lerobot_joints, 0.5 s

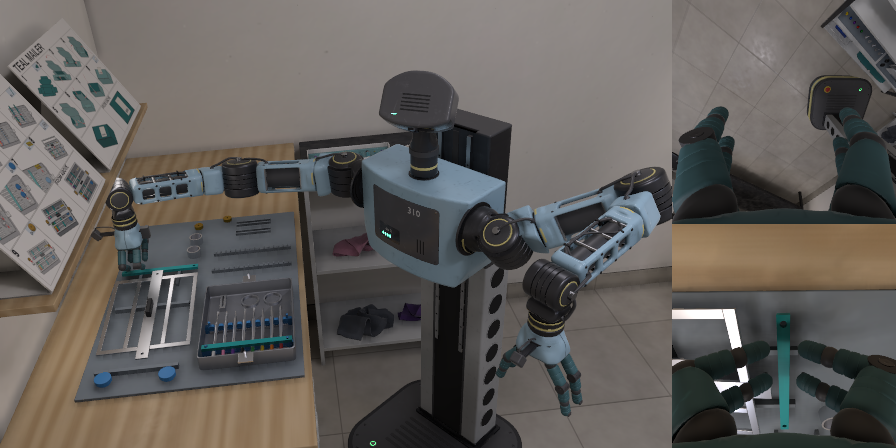R joints 85 55 -73 37 78 -96 109, 529 -568 35, 0 0 -100, -61 -79 0, 23, tips 19 -20 109, 19 20 109, -19 20 109, -19 -19 109. L joints 50 134 -47 132 118 -81 96, 252 440 111, 0 0 -100, 0 -100 0, 112, tips 19 66 131, 19 -66 131, -19 -66 131, -19 66 131. Torso joints 601. Base. Camera 1056 860 980, -56 -65 -51, -73 68 -6
{"right_j1.pos": 85.2, "right_j2.pos": 54.6, "right_j3.pos": -73.0, "right_j4.pos": 36.7, "right_j5.pos": 77.8, "right_j6.pos": -95.7, "right_j7.pos": 108.8, "right_grip.pos": 21, "right_thumb_x.pos": 18.6, "right_thumb_y.pos": -19.7, "right_thumb_z.pos": 109.1, "right_index_x.pos": 18.6, "right_index_y.pos": 19.9, "right_index_z.pos": 108.8, "right_middle_x.pos": -18.6, "right_middle_y.pos": 19.9, "right_middle_z.pos": 108.6, "right_ring_x.pos": -18.6, "right_ring_y.pos": -19.2, "right_ring_z.pos": 108.9, "left_j1.pos": 50.2, "left_j2.pos": 134.3, "left_j3.pos": -46.9, "left_j4.pos": 132.1, "left_j5.pos": 117.7, "left_j6.pos": -80.8, "left_j7.pos": 96.0, "left_grip.pos": 100, "left_thumb_x.pos": 18.6, "left_thumb_y.pos": 66.1, "left_thumb_z.pos": 131.0, "left_index_x.pos": 18.6, "left_index_y.pos": -66.1, "left_index_z.pos": 131.0, "left_middle_x.pos": -18.6, "left_middle_y.pos": -66.1, "left_middle_z.pos": 131.0, "left_ring_x.pos": -18.6, "left_ring_y.pos": 66.1, "left_ring_z.pos": 131.0, "t1.pos": 601.0, "forward.pos": 0.0, "left.pos": 0.0, "turn_left.pos": 0.0}

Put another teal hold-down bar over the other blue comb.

{"right_j1.pos": 82.3, "right_j2.pos": 55.6, "right_j3.pos": -72.3, "right_j4.pos": 38.1, "right_j5.pos": 78.7, "right_j6.pos": -93.2, "right_j7.pos": 109.3, "right_grip.pos": 21, "right_thumb_x.pos": 18.6, "right_thumb_y.pos": -20.0, "right_thumb_z.pos": 109.0, "right_index_x.pos": 18.6, "right_index_y.pos": 19.9, "right_index_z.pos": 108.7, "right_middle_x.pos": -18.6, "right_middle_y.pos": 19.9, "right_middle_z.pos": 108.5, "right_ring_x.pos": -18.6, "right_ring_y.pos": -19.2, "right_ring_z.pos": 108.8, "left_j1.pos": 50.1, "left_j2.pos": 134.2, "left_j3.pos": -46.9, "left_j4.pos": 132.1, "left_j5.pos": 117.7, "left_j6.pos": -80.8, "left_j7.pos": 96.0, "left_grip.pos": 100, "left_thumb_x.pos": 18.6, "left_thumb_y.pos": 66.1, "left_thumb_z.pos": 131.0, "left_index_x.pos": 18.6, "left_index_y.pos": -66.1, "left_index_z.pos": 131.0, "left_middle_x.pos": -18.6, "left_middle_y.pos": -66.1, "left_middle_z.pos": 131.0, "left_ring_x.pos": -18.6, "left_ring_y.pos": 66.1, "left_ring_z.pos": 131.0, "t1.pos": 601.0, "forward.pos": 0.0, "left.pos": 0.0, "turn_left.pos": 0.0}
